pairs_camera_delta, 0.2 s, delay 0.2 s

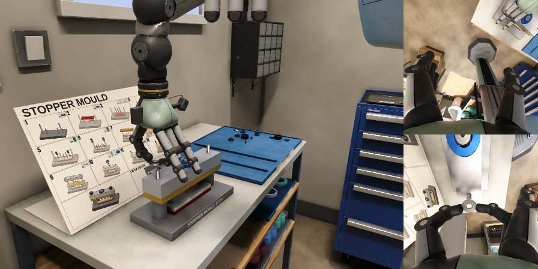R -97 62 656, -1 95 31, 82 18 -55, 21, tips 0 -23 129, 23 92 138, 0 16 130, -23 92 138. L 44 -149 368, 0 95 31, 15 -31 94, 126, tips 0 76 145, 23 -74 147, 0 -74 147, -23 -74 147. Base. Camera 418, 1 -95 -31

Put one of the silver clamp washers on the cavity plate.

R: position x=+3 y=+15 z=+10 rotation rx=+0.7 ry=-0.1 rz=+0.4 grip=-15 thumb thumb_x=+0 thumb_y=+3 thumb_z=-1 index index_x=+0 index_y=+0 index_z=+0 middle middle_x=+0 middle_y=-4 middle_z=-2 ring ring_x=+0 ring_y=+0 ring_z=+0 | L: position x=+0 y=+0 z=+0 | base forward=+0 left=+0 turn_left=+0.0
